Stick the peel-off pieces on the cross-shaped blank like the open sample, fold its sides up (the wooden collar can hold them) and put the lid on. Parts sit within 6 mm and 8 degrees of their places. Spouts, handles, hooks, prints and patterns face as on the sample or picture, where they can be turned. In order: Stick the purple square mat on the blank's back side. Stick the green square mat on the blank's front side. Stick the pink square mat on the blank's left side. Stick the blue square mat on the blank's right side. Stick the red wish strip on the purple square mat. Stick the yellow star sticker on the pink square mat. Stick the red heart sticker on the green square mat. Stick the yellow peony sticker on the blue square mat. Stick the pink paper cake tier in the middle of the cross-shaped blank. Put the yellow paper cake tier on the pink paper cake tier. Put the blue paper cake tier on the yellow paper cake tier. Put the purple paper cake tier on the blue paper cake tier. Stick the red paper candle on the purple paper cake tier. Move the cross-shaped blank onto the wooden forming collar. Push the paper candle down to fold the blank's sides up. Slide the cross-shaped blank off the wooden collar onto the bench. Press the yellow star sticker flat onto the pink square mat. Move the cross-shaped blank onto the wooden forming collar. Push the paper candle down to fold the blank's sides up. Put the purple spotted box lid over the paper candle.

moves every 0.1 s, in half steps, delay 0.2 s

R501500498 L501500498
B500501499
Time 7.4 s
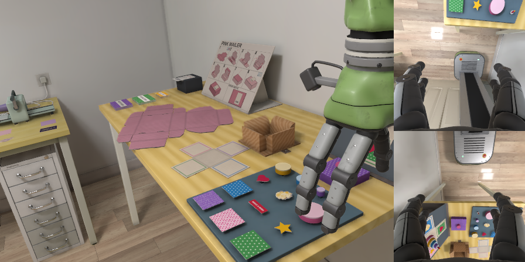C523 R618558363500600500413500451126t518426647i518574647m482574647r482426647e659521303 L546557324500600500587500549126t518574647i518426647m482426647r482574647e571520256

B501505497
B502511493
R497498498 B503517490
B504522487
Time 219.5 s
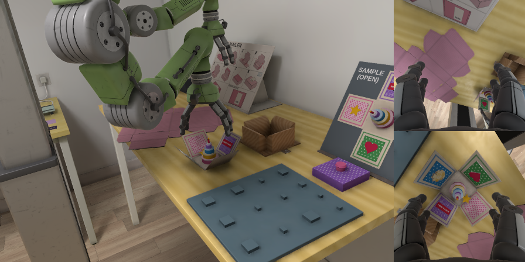C523 R500592464500600500404500527115t519434647i518566647m482565647r482435647e465547397 L514557552500600500573500431126t518574647i518426647m482426647r482574647e454511507

R496500501500488500500t500505500i500489500m500488500r500512500
R497500504500486500500t500505500i500490500m500489500r500512500
R497498506500484500500t500506500i500490500m500489500r500512500
R497498506500484498500t500507500i500489500m500488500r500512500
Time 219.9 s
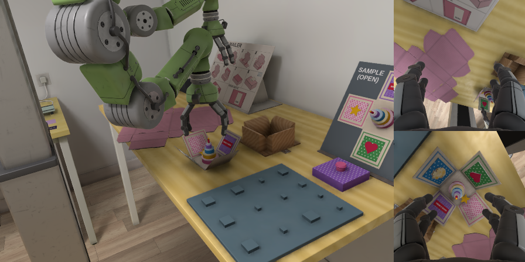C523 R500592464500600500402500520096t519442647i518555647m482554647r482447647e465546397 L514557553500600500573500431126t518574647i518426647m482426647r482574647e454511507

R497498506500482498500t500508500i500489500m500489500r500510500
R495500505500480500500t500509500i500496500m500495500r500505500
R495500505500478500500t500509500i500495500m500496500r500503500
R495500505502478500500t500509500i500496500
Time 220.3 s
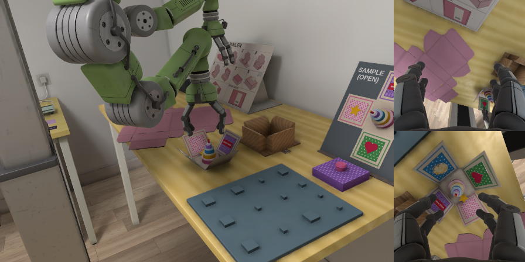C523 R499592466500600500400500508076t519450647i518543647m482540647r482460647e466546398 L514557553500600500573500431126t518574647i518426647m482426647r482574647e454511507

R495500505502476500500t500499499i500495499m500495499r500505499
R495500505500478500500t500503500i500489499m500491499r500510499
R495500507500478500500t500501500i500499500m500499500r500501500
R495500505500480500500t500506500i500496500m500497500r500503500
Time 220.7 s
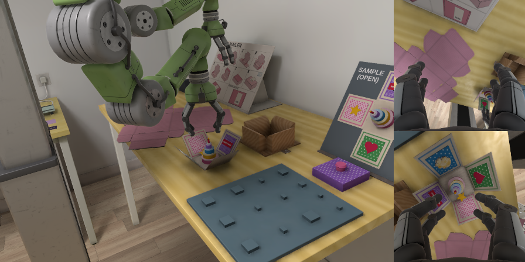C523 R498592468500600500401500489062t519459647i518537647m482536646r482464646e466546399 L514557553500600500573500431126t518574647i518426647m482426647r482574647e454511507

R497500506500482500500t500503500i500504500m500505501r500495501
R497500504500482500500m500504500
R497498504500482500500
R495500503500484500500i500502500r500498500
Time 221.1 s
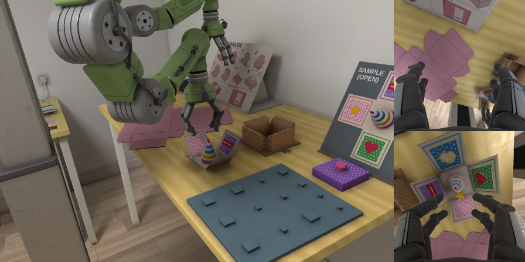C523 R498593469500600500403500476054t519463647i518533647m482533646r482467646e466545400 L514557553500600500573500431126t518574647i518426647m482426647r482574647e454511507

R495500503502486500500
R497500504502486500500
R498500502500488500500
R496498501500488500500
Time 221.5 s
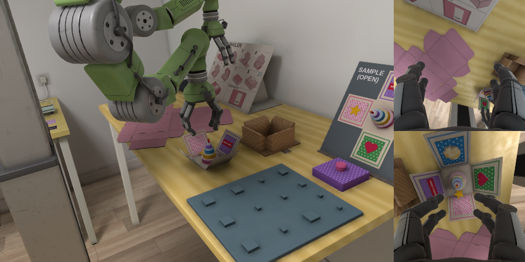C523 R497593471500600500407500464057t519463647i518536646m482537646r482464647e466545401 L514557553500600500573500431126t518574647i518426647m482426647r482574647e454511507

R496498501500490500500
R498500502500492500500
R498500502500492500500
R498500502500492500500
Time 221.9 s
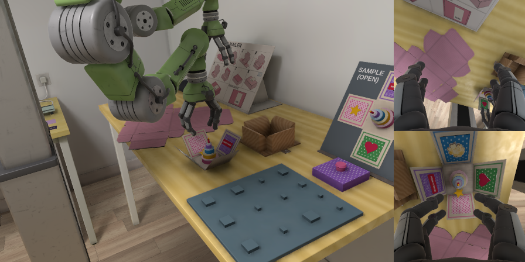C523 R497593471500600500410500456057t519463647i518537646m482537646r482463647e467545402 L514557553500600500573500431126t518574647i518426647m482426647r482574647e454511507

R498498500500494500500
hold
hold
hold
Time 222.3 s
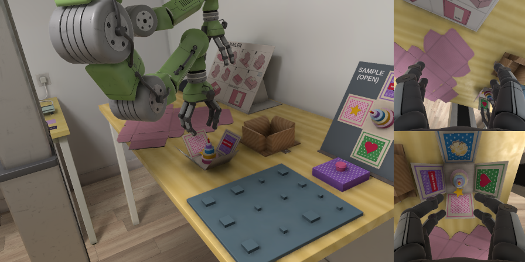C523 R497593472500600500413499451057t519463647i518537646m482537646r482463647e467545402 L514557553500600500573500431126t518574647i518426647m482426647r482574647e454511507

R498500500502498500500
hold
R500498500500498498500
R500500498
R498506498
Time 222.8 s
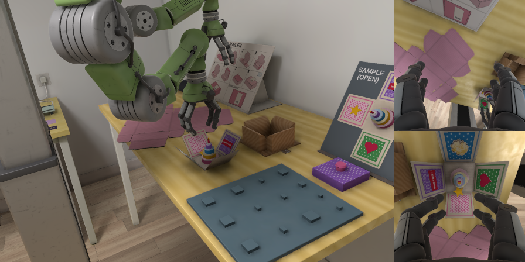C523 R497593472499600500413500450057t519463647i518537646m482537646r482463647e467545402 L514557553500600500573500431126t518574647i518426647m482426647r482574647e454511507

R498516498
R498524498
R498530498
R498532498
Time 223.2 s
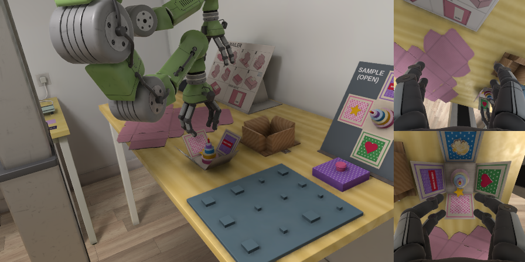C523 R497595472500600500413500450057t519463647i518537646m482537646r482463647e466546402 L514557553500600500573500431126t518574647i518426647m482426647r482574647e454511507

R498534498
R500534498
R500532498
R498526498
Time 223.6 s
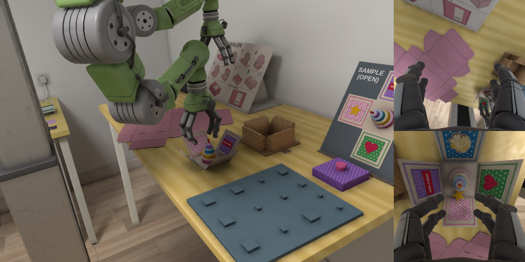C523 R497602472500600500413500450057t519463647i518537646m482537646r482463647e466547401 L514557553500600500573500431126t518574647i518426647m482426647r482574647e454511507

R498520498
R498512498
R498508498
R495506503
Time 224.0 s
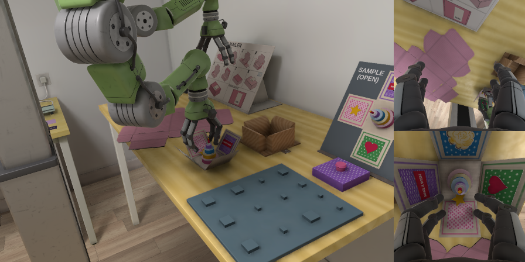C523 R497608472500600500413500450057t519463647i518537646m482537646r482463647e466548401 L514557553500600500573500431126t518574647i518426647m482426647r482574647e454511507

R495504507
R494504509
R492506509
R492508509
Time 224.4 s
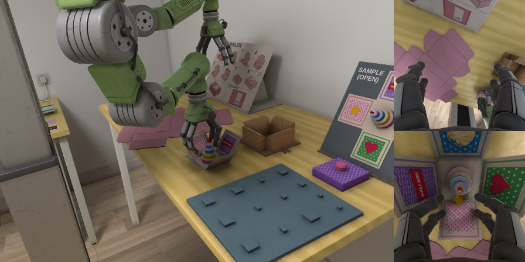C523 R496609473500600500413500450057t519463647i518537646m482537646r482463647e466548402 L514557552500600500573500431126t518574647i518426647m482426647r482574647e454511507

R493508507
R495508505
R495508505
R495510505
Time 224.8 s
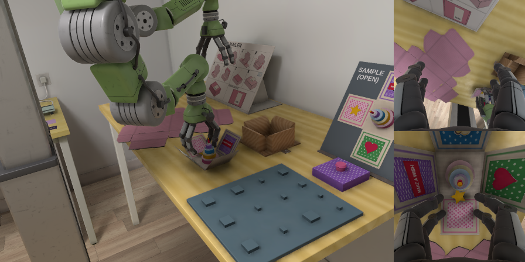C523 R495611475500600500413500450057t519463647i518537646m482537646r482463647e466548403 L514557553500600500573500431126t518574647i518426647m482426647r482574647e454511507

R495510503
R496510501
R498508502
R498504502
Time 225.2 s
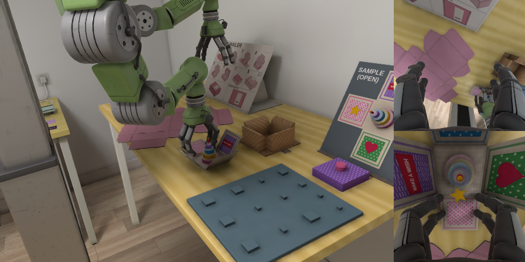C523 R494613477500600500413500450057t519463647i518537646m482537646r482463647e467548404 L514557553500600500573500431126t518574647i518426647m482426647r482574647e454511507

R498502500
hold
hold
hold
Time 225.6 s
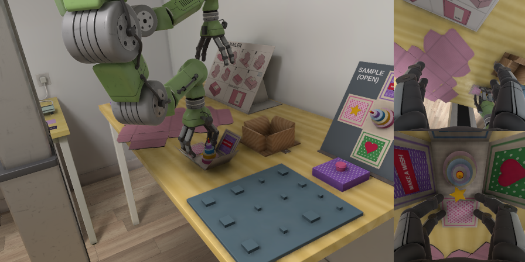C523 R494615477500600500413500450057t519463647i518537646m482537646r482463647e467548405 L514557553500600500573500431126t518574647i518426647m482426647r482574647e454511507

R498496498506502503500
R501492496509506506500
R505488497507504505500
R507488497
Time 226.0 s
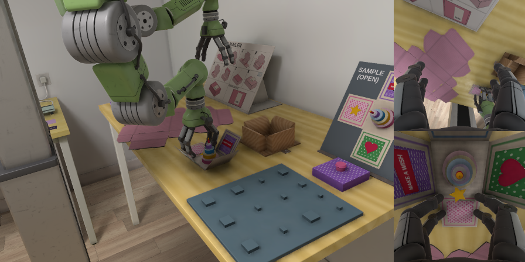C523 R494614477499600502413500450057t519463647i518537646m482537646r482463647e467548404 L514557553500600500573500431126t518574647i518426647m482426647r482574647e454511507

R504492499
R502496498
hold
hold
